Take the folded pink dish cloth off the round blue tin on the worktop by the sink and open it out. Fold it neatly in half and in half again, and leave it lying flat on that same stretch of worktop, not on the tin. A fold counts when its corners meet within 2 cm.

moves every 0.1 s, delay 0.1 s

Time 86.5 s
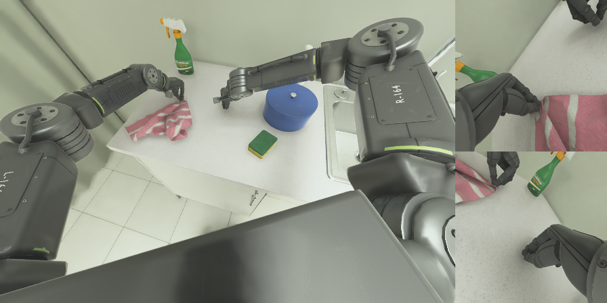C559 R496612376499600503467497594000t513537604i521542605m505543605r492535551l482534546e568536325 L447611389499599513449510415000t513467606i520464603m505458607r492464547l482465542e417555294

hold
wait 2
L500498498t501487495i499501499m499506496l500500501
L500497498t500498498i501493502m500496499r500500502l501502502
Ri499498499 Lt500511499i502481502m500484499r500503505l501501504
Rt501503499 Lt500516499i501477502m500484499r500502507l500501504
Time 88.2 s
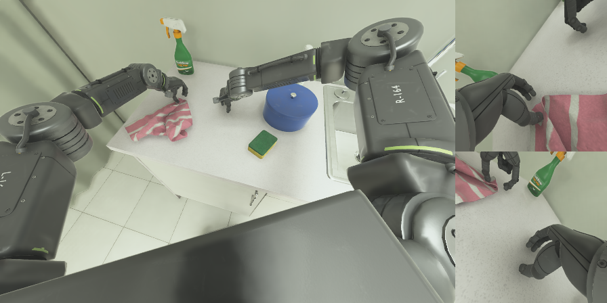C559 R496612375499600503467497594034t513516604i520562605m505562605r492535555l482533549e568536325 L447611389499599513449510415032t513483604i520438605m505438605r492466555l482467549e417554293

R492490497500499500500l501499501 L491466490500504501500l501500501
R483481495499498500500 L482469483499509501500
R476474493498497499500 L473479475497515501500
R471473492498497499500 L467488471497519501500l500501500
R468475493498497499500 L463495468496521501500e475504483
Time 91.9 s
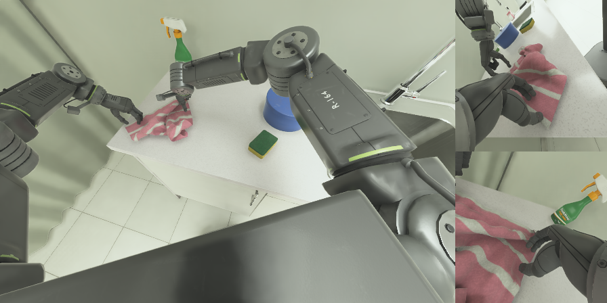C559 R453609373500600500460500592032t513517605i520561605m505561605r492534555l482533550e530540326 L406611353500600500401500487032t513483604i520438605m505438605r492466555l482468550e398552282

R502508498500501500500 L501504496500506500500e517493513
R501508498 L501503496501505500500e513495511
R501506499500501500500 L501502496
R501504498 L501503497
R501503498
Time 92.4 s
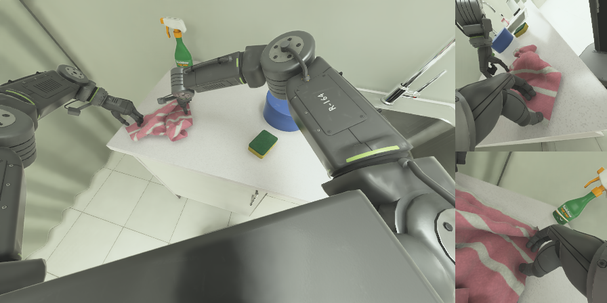C559 R453612373500600500461500592032t513517605i520561605m505561605r492534555l482533550e529541326 L406613352501600501400501495032t513483604i520438605m505438605r492466555l482468550e403548286

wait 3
Rm500501500
hold
hold
Rm501500500
hold
Rt500500499
hold
hold
R501500499
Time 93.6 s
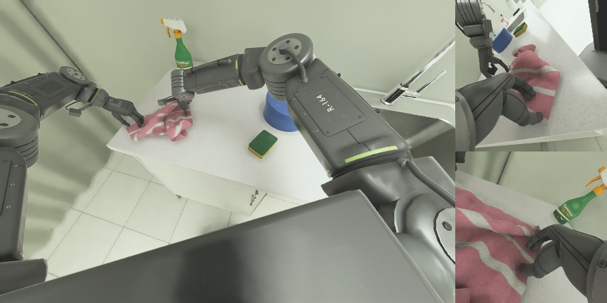C559 R453613373500600500462500592032t513517604i520561605m506562605r492534555l482533550e529542326 L405613352500600501400500495032t512483604i520438605m505438605r492466555l482468550e403548286

R501501499t500501501i500497500m499497500 L502500498t500497500i500502500m500503500
Rt500503501i500495500m499495500 Lt500495500i500504500m500505500
Rt500504500
Rt500505500i500495500m500495500 Lt500495500i500504500m500505500
R501501499t500505500i500495500m500495500 Lt500496500i500504500m500505500
Rt500504500i500495500m500495500 Lt500496500i500504500m500505500
Rt500505500i500495500m500495500 Lt500496500i500504500m500505500
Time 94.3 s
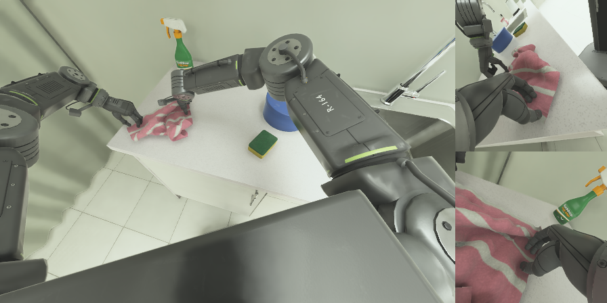C559 R453613373500600500462500592021t512521604i520555605m505555605r492534555l482533550e529542326 L405613352500600501400500495021t512478604i520443605m505445605r492466555l482468550e403549287

Rt500505500i500495500m500495500 Lt500496500i500504500m500505500
Rt500505500i500495500m500495500 Lt500495500i500504500m500505500
Rt500505500i499494500m500495500 Lt500495500i500504500m500505500
Rt500505500i499494500m500495500 Lt500495500i500504500m500505500
Rt500505500i500494500m500495500 Lt501495500i500504500m500505500
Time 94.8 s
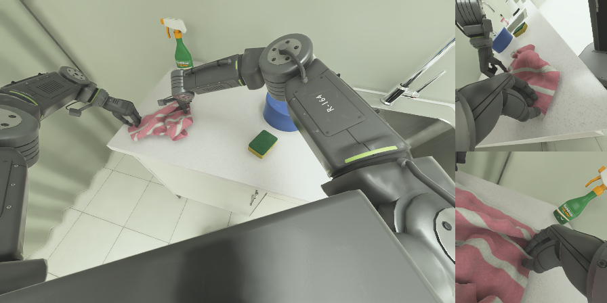C559 R453613373500600500462500592008t512527605i520547606m505547605r492534555l482533550e529542326 L405613352500600501400500495009t512473605i520449605m505452605r492466555l482468550e403549287

Rt500506500i500494499m500495500 Lt501495500i500504500m500506500
Rt500506500i500494498m500495500 Lt500495500i500505500m500506500
Rt500507500m500495500 Lt500495500i500505500m500506500
Ri499498499m500498499 L501501498t500493500i500505500
Rt501510497i498496499m500496498 Li500506499m500502499
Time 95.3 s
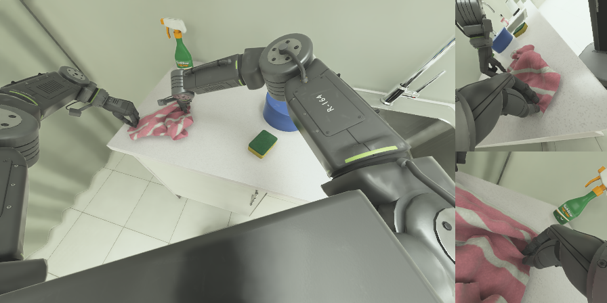C559 R453613373500600500462500592000t512530606i521541605m505542606r492534555l482533550e529542326 L406613352500600501400500495000t512469605i520455606m506459606r492466555l482468550e403549287

Rt502515495i498494498m499493496r500500498l500500498 Lt500496498i499506498
Rt502517493i497492497m499491496 Lt500488497m499505497
Rr500500497l501500498 Lt501484495i498504498m499508496r500500498l500499499
Rt502517494l501500498 Lt501480493i498504498m498509495l501500498
Rr500500498 Lr500500497
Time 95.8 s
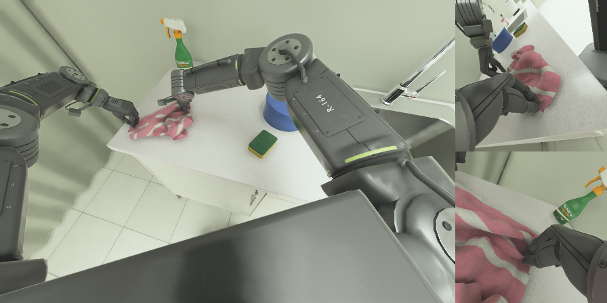C559 R453613373500600500462500592000t512531606i520540605m505542606r492534553l482533548e529542326 L405613352500600501400500495000t513466606i520461604m506459607r492466555l482467550e403549287

Rr500500498l500500498 Lt502483494i498505498l501500498
Rr500500498l500500498 Lr500500498l500500498
Rr500500498 Lr500500498
Rr500500498l500501498 Lr500500498l500500498
Rr500500498 Lr500500498
R501497500r500501498 L503496499499499501500r500500498l500499498
R501490499l500501499 L506489498499496501500r500500498
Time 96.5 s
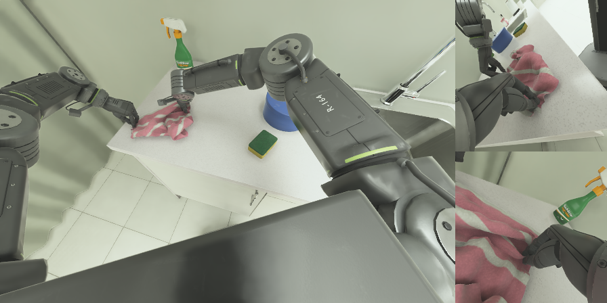C559 R453613373500600500462500592000t511531606i519540605m505542606r492533549l482533544e529542326 L405613352501600501400501495000t512460604i520459605m502463605r492466551l482467545e403549287

R501483499 L509482497499493501500r500499498e485483490
R502478498r499501499 L511477495500492500500l500499499e481481486
R502481498l500501499 L511480495500494500500m502505498l500499499e486489488
L507487497r499499499e495495494
Rr500501499 L504495499500498500500l500499499
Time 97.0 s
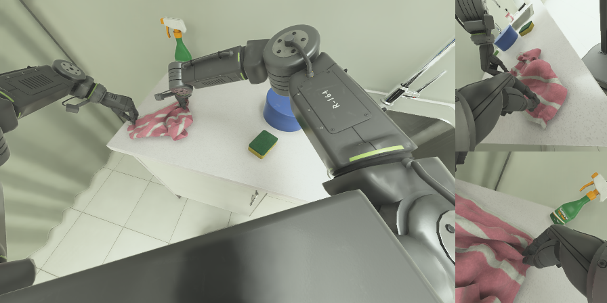C559 R453607373500600500462500592000t512531606i519540605m505541606r492535548l482535543e530538326 L408607351500600499401499487000t512460604i520458605m503463605r492465548l482466544e397542282

R501499500 Lt498502500i500501499m500496500r500499500l500500501
Lt498502500r500501503l501501503
Rr500501500 L501499498r500501505l501502505
Lt499500500i499503500r500501505
Lt499499499r500500504l500501503
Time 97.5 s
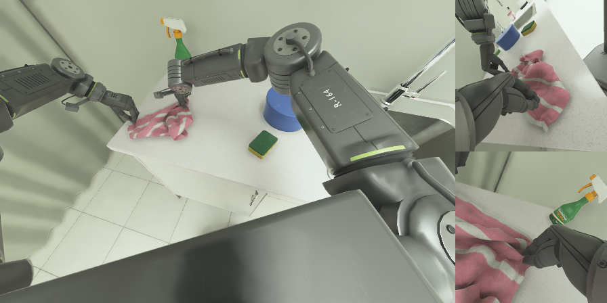C559 R453606373500600500462500592000t512531606i519540605m505541606r492536547l482535542e530538326 L409606351500600499401500486000t514461605i521456606m505461604r492466550l482466546e396541281

R502499499 Li498504499r500500502
Lt499500500i498503499
Lt499501499i499503499m499497501
Lt500500499
hold
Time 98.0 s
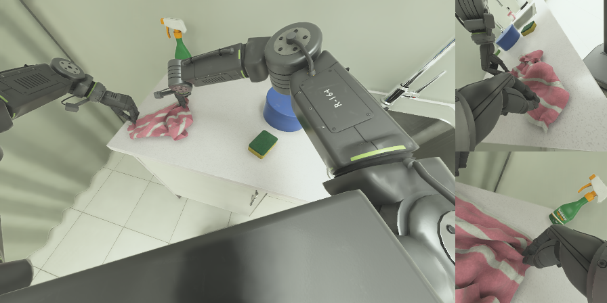C559 R453606373500600500462500592000t512531606i519540605m505541606r492536547l482535542e530538326 L409606351500600499401500486000t514461604i521456606m505461604r492466554l482467549e396541281

Lt500498499i499504499m500499501
Li499503499m499498501r500500499l500500499
L500500500501501500500t500505500i500497500m500492502r500500499l501500500
L499501501t500516501i501488501m500485502r500500501l500500501
L498501502501502501500t500522500i501481500m499478502
L498501502500502501500t500518500i501482500m501482500e508511507
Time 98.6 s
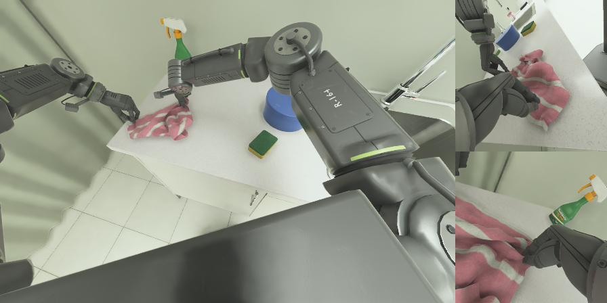C559 R453606373500600500462500592000t512531606i519540605m505541606r492536547l482535542e530538326 L409607352500600500401500486000t513466604i520456606m504455605r492466553l482467549e397542281

L498501502500502501500t500511500i500487499m501489500r500500501e508512507
L499503502500502501500i499494499e509513507
Re499503500 L500506501i499498499e508513506
L500509500t499500501i499500499m501501500e507515505
L501511499
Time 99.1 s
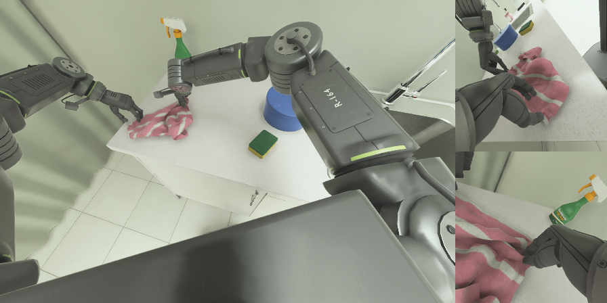C559 R453606373500600500462500592000t512531606i519540605m505541606r492536547l482535542e530538326 L407608353499600500401499489034t513484604i521438606m505437606r492466555l482467550e399545283

L501511498
L501507498t500499500
hold
L502500498
hold
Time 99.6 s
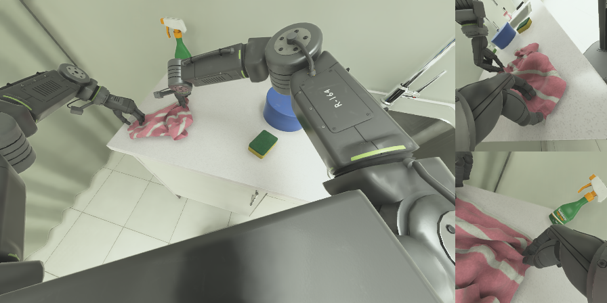C559 R453606373500600500462500592000t512531606i519540605m505541606r492536547l482535542e531538326 L407612353499600500401499489033t512484605i520438605m506438606r492466555l482467550e400549284

hold
hold
L501500498
L501501498500499501500
L501503498
L502503498
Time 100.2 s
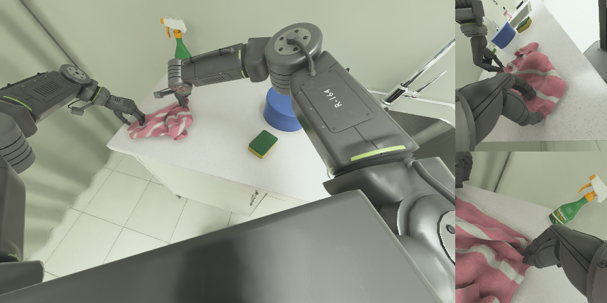C559 R453606373500600500462500592000t512531606i519540605m505541606r492536547l482535542e530538326 L407612353498600500401498489033t513483605i520438605m506438606r492466555l482467550e400549283

L502504498
L502503498
L501504498
L501499498m500499500
hold
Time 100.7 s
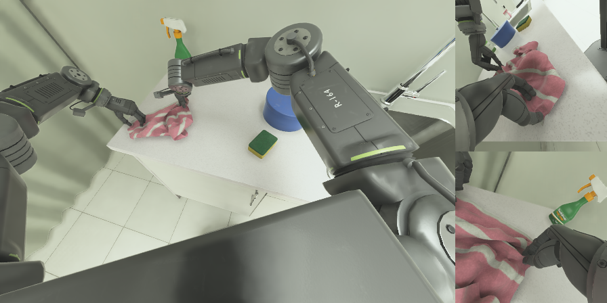C559 R453606373500600500462500592000t512531606i519540605m505541606r492536547l482535542e530538326 L407613353498600500401498488032t513483605i520438605m506439605r492466555l482467550e399550284

Lm499498500
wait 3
Li499500500m501500500
L502500499
hold
hold
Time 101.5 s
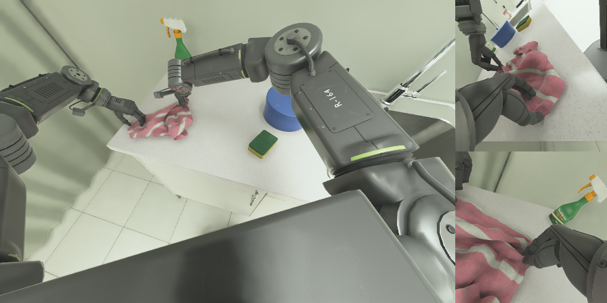C559 R453606373500600500462500592000t512531606i519540605m505541606r492536547l482535542e530538326 L407613353498600500401498489033t513483605i519438605m506437605r492466555l482467550e399550283

L501500498m500501500
hold
Li501500500
Lt500497500i501502500m500502500
Lt500495500i501505500m500505500
Lt500495500
Lt500495500i500505500m500505500
Lt500495500i500505500m500505500
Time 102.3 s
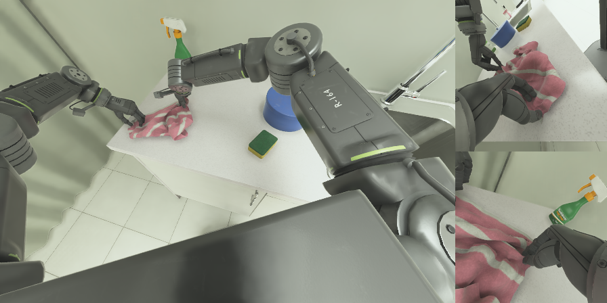C559 R453606373500600500462500592000t512531606i519540605m505541606r492536547l482535542e530538326 L407613353498600500401498489024t513479605i520442605m506442605r492466555l482467550e399550283

Li500505500m500505500
Lt500496500i500505500m500505500
Lt500495500i500505500m500505500
Lt500495500i500505500m500505500
Lt500495500i500505500m500505500
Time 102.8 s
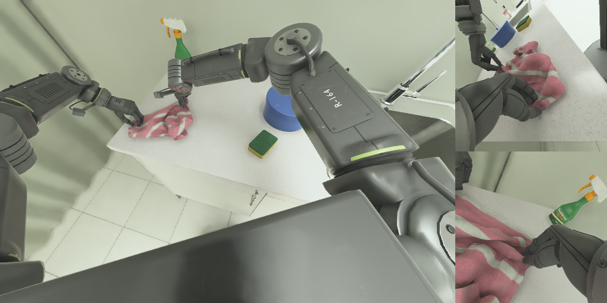C559 R453606373500600500462500592000t512531606i519540605m505541606r492536547l482535542e530538326 L407613353498600500401498489011t513473605i520449605m506450605r492466555l482467550e399550284

Lt500495500i500505500m500505500
Lt500495500i500505500m500505500
Lt500494500i500505500m500505500
Lt500493500i499506500m500506500
Lt500492499i499506499m499507499
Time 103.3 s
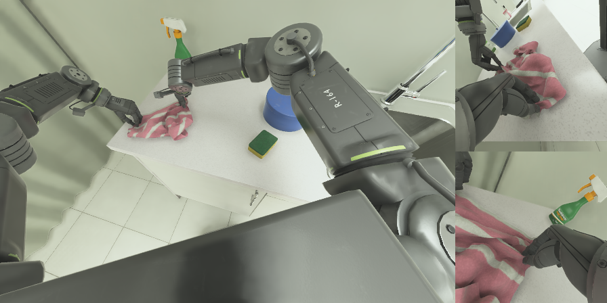C559 R453606373500600500462500592000t512531606i519540605m505541606r492536547l482535542e530538326 L407613353498600500401498489001t513469606i521455606m506455606r492466555l482467550e399550284

Lt500494498m499503498
Lt500486496i498506498m499506497
Lt501480493i497508497m499509495r500500497l501500498
Lt502477492i497510496m499511495
Lt502477492i497510496
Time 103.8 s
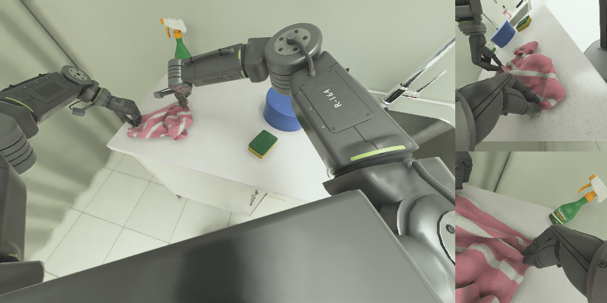C559 R453606373500600500462500592000t512531606i519540605m505541606r492536547l482535542e530538326 L407613353498600500401498488000t512468606i520457606m506456606r492466554l482467549e399550284

Lr500500498l501500498
Lr500500498
Lr500500498l500500498
Lr500500498l500500498
R502497498 L502499498r500500498
R504488492500499500500 L503488496500499499500r500500498l500499498
R507475485501498500500 L505473493500498499500r500499498
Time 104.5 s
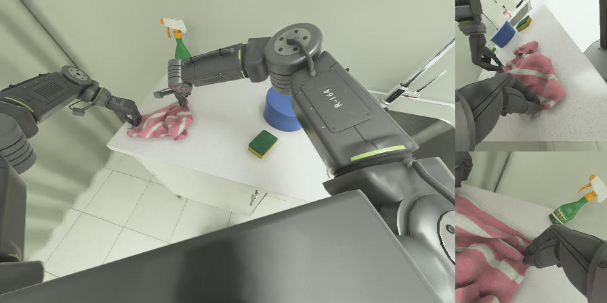C559 R453606373500600500462500592000t512531606i519540605m505541606r492536547l482535542e530538326 L407613353498600500401498489000t512468606i520457606m506457607r492466550l482467545e399550284

R511462478501497500500 L507456490500497498500
R514453472501497501500e525468498 L508446487500496498500l500499499e482467482
R515449470500496501500e526465496 L509441486500496498500r499499499e485466482
R515449469500496501500 L509440487500496498500e488468482
R515449470500496500500 L509440488500495498500e491469484
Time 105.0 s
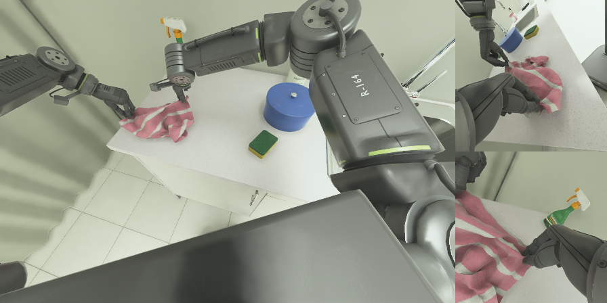C559 R457591364499600502458498591000t512531606i519540605m505541606r492536547l482535542e539527326 L409596350500600500401500484000t512468606i520458606m506457607r492465548l482466543e392538276

R515449469500496500500 L509441488500495498500r500499499l500499500
R515449468501496500500 L508442486500495498500
R514450466501496500500 L508444484500496498500
R511454461500496500500 L506448480500497498500e494478482
R508458457500495500500e513474486 L505454476e493479480
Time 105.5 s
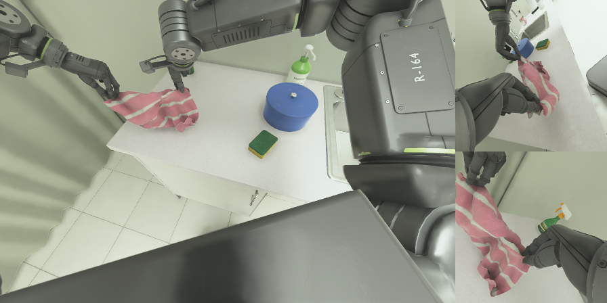C559 R463570351498600503453496588000t512531606i519540605m505541606r492536547l482535542e550514322 L413571344502600501403502477000t512468606i520458606m506457607r491464547l482465543e387526268

R504464451500494500500 L502462471500499499500
R502470447500494500500 L501469467
R500474444499494500500e500478486 L500474465
R498476443499495500500e497470479 L499477464
R498477443499494499500e495468477 L499478463499500500500
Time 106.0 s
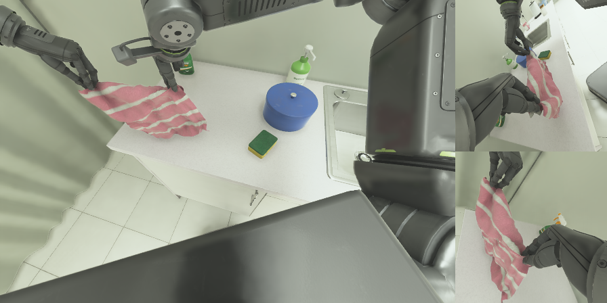C559 R465555331497600504446496584000t511531606i519540605m505542606r492536547l482535542e554504316 L413555333503600501403504475000t512468606i520458606m506457607r491464547l482465543e383519256

R498478442499494499500e494472478 L499478462
R498479442499494500500e494476480 L500479462e492493470
R499483443499494500500e493473474 L500483464e494491469
R499499448500495500500e490477477 L500500467e493498471
R499518456500496500500e485486484 L500519472e491509475
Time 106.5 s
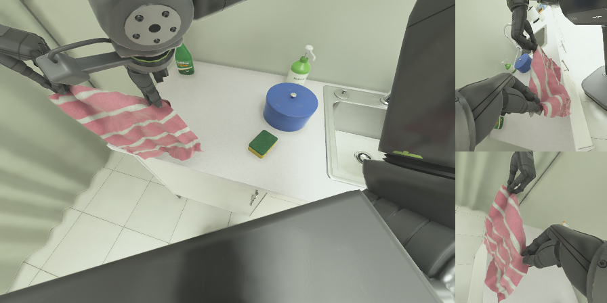C559 R464546307498600503440496580000t511531606i519540605m505542606r492536547l482535542e552491306 L413547317503600501403504475000t512468606i520458606m506457607r491464547l482465543e378517242

R499538471e480498498 L500538481e490518483
R500548487e479507507 L500547492e492519491
R501547496e481514515 L501546498e494516497
R502538499 L502538500
R502523499 L503522499
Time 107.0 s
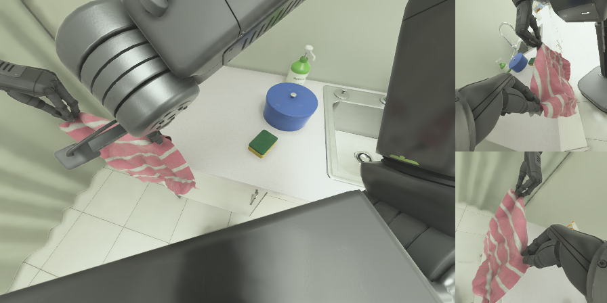C559 R463560296498600503437496577000t511531606i519540605m505542606r492536547l482535542e545489304 L412560310504600500403504475000t512468606i520458606m506457607r491464547l482465543e375522235

R502510498
hold
hold
hold
hold
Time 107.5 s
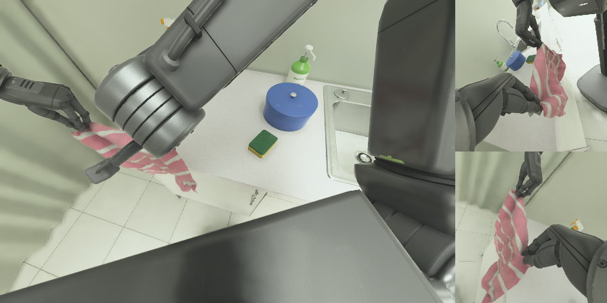C559 R463566296498600503437496577000t511531606i519540605m505542606r492536547l482535542e542492307 L413566310504600501403504475000t512468606i520458606m506457607r491464547l482465543e374524235

hold
hold
R501500500
hold
hold
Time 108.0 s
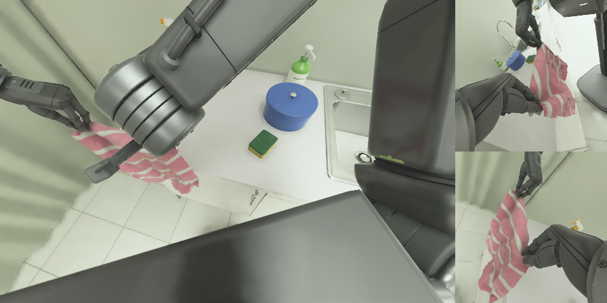C559 R463566296498600503437496577000t511531606i519540605m505542606r492536547l482535542e542492307 L413566310504600500403504475000t512468606i520458606m506457607r491464547l482465543e374524234

hold
hold
hold
hold
hold
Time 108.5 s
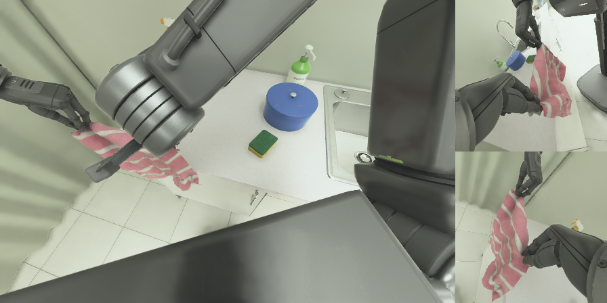C559 R463566296498600503437496577000t511531606i519540605m505542606r492536547l482535542e542492307 L413566310504600500403504475000t512468606i520458606m506457607r491464547l482465543e374524234

hold
hold
hold
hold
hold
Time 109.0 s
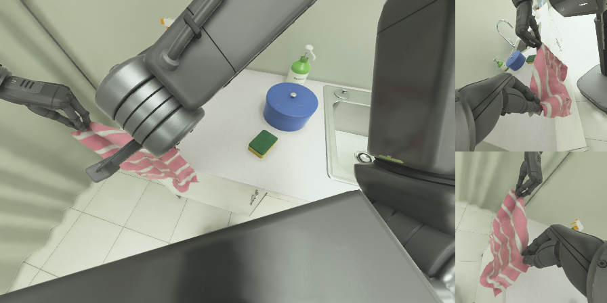C559 R463566296498600503437496577000t511531606i519540605m505542606r492536547l482535542e542492307 L413566310504600500403504475000t512468606i520458606m506457607r491464547l482465543e374524234

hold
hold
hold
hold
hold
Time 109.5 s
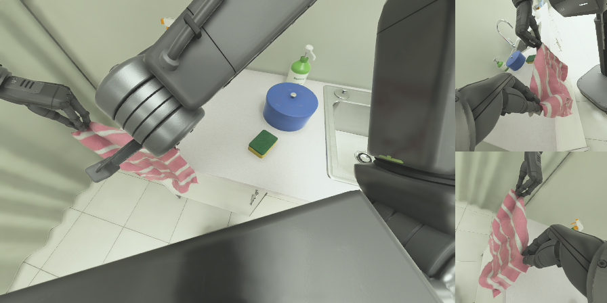C559 R463566296498600503437496577000t511531606i519540605m505542606r492536547l482535542e542492307 L413566310504600500403504475000t512468606i520458606m506457607r491464547l482465543e374524234

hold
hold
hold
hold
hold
